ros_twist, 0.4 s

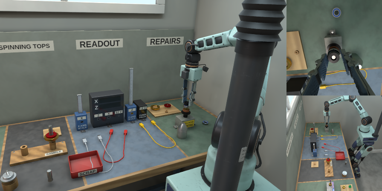R 550 -220 152, 0 0 -100, -98 -18 0, 36. Base. Camera -348 456 621, 84 -39 -38, -41 -91 3

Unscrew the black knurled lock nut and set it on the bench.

twist: {linear: {x: 0.000, y: 0.002, z: 0.001}, angular: {x: 0.00, y: 0.00, z: -1.35}}
gripper: {position: 0.022}
cmd_vel: {linear: {x: 0.000, y: 0.000}, angular: {z: 0.000}}
